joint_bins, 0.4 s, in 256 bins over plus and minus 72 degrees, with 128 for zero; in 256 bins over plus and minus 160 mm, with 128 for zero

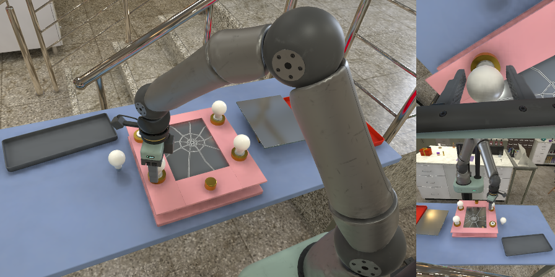R joints -40 29 -8 108 6 43 146, 449 269 965, 0 0 -100, 88 -47 0, 60. Torso joints 560. Base. Camera -72 414 1626, 62 -34 -71, -41 -91 8

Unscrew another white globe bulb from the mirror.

123 128 121 128 133 128 152 107 128 128 128 128
